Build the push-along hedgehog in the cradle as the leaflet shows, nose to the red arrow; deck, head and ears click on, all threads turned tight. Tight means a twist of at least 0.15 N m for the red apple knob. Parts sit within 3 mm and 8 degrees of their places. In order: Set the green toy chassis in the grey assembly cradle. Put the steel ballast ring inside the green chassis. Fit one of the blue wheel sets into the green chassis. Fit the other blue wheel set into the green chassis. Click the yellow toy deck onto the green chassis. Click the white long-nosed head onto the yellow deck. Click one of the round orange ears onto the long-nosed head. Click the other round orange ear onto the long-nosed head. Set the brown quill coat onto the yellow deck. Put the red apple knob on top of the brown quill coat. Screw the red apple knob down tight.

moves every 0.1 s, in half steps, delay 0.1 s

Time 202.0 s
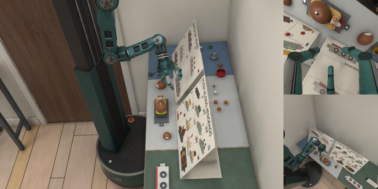C546 R504813571524597492503507600069t500457653i537521652m463521653e426772588

R523490631502446499500
R510490632502448499500
R499490630502448499500
R488492627503448501500
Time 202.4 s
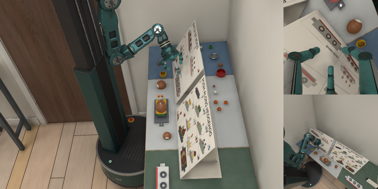C546 R509810598526596502466508594069t500457653i537521652m463521653e430772586

R478492627504448499500
R468490626504450499500
R457490624503450501500
R447490620503452501500
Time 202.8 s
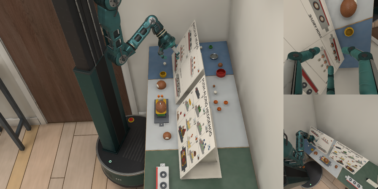C546 R505808624525596512435507576069t500457653i537521652m463521653e434772586

R442490617503454501500
R441490603503458501500
R444490589503462501500
R454492568503470501500
